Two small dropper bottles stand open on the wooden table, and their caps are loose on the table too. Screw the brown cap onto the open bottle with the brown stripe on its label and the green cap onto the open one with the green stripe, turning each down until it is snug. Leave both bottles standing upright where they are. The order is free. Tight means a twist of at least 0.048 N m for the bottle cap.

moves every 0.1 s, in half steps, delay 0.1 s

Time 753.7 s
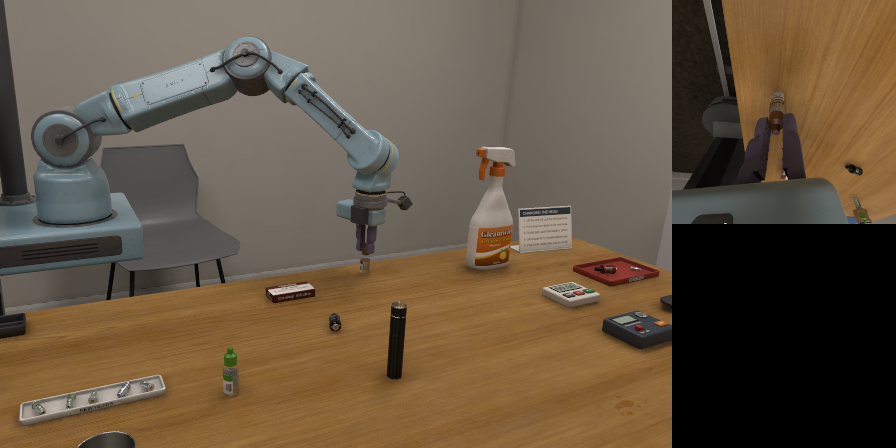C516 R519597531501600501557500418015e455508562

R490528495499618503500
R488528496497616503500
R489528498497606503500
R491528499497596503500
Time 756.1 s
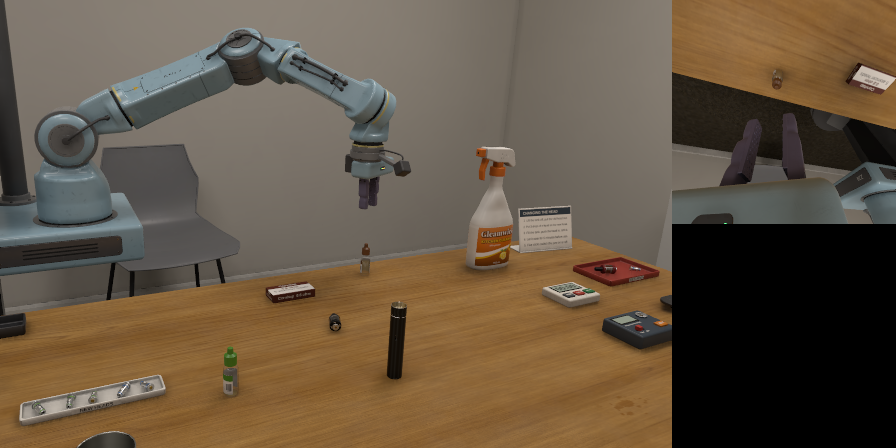C516 R517570530500600500444500417026e450501572

hold
hold
hold
hold
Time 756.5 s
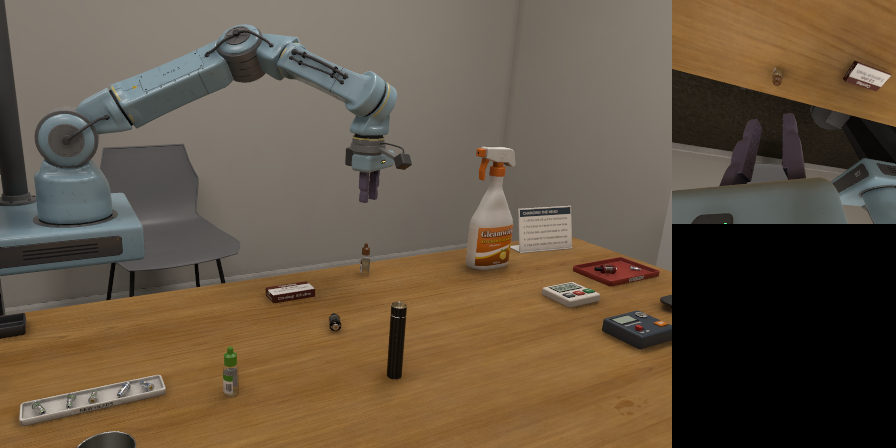C516 R517569530500600500444500417026e449500572

hold
hold
hold
hold
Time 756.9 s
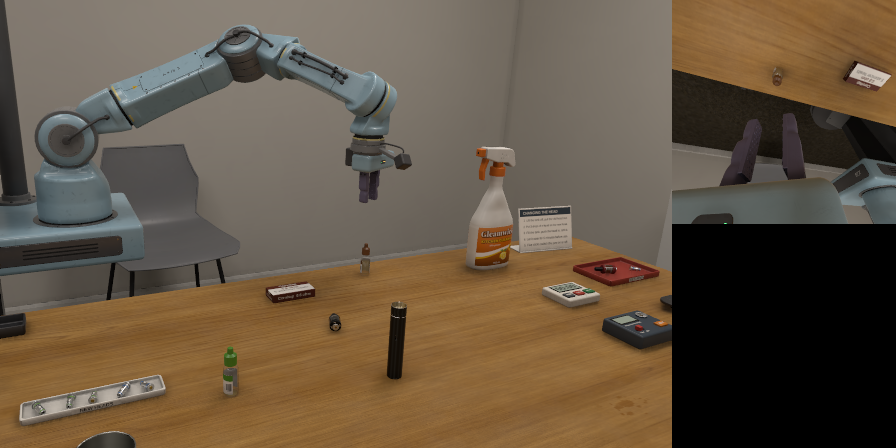C516 R517569530500600500444500417026e449500572

hold
hold
hold
hold
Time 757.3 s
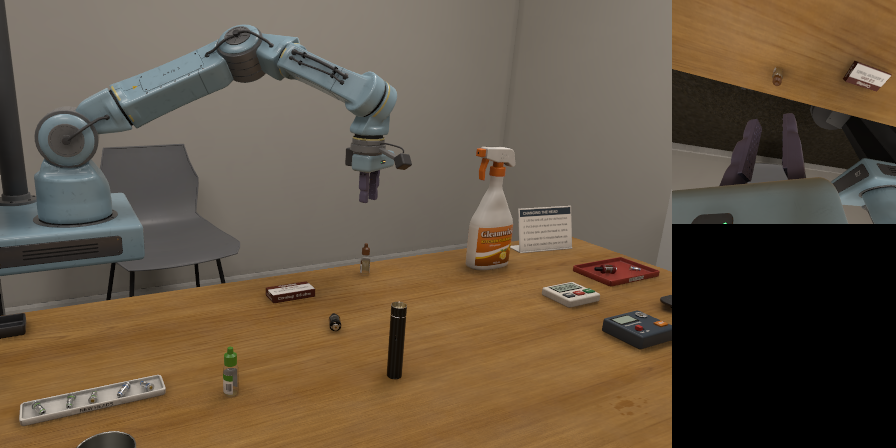C516 R517569530500600500444500417026e449500572

done
